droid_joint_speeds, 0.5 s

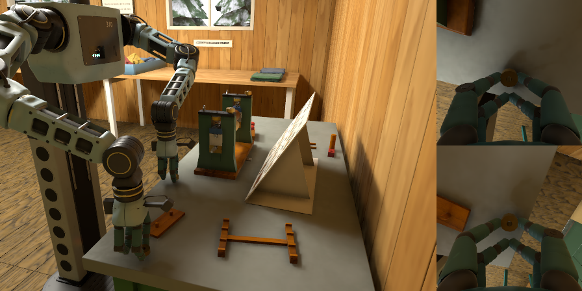R joints 48 65 -75 80 -103 64 -90, 449 -417 29, 0 0 -100, 28 -96 0, 22, tips 19 -19 130, 19 19 131, -19 6 126, -19 -7 126. L joints 71 -1 -112 80 -107 66 15, 365 -62 23, 1 0 -100, 29 -96 0, 20, tips 19 18 131, 19 -19 131, -19 -6 127, -19 6 127. Torso joints 766. Base. Camera 778 -890 481, -26 90 -36, 96 28 1

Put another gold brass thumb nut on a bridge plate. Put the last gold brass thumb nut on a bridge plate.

[0.22, -0.02, 0.04, 0.51, -0.07, 0.38, -0.21, 0.93, 0.000, 0.000, 0.000, 0.000, 0.000, -0.002, 0.000, 0.000, 0.000, 0.000, 0.000, 0.000, 0.17, 0.43, -0.02, 0.99, -0.30, 0.27, 1.55, 0.95, 0.000, 0.000, 0.000, 0.000, 0.000, 0.000, 0.000, 0.000, 0.000, 0.000, 0.000, 0.000, -0.001, 0.000, 0.000, 0.000]
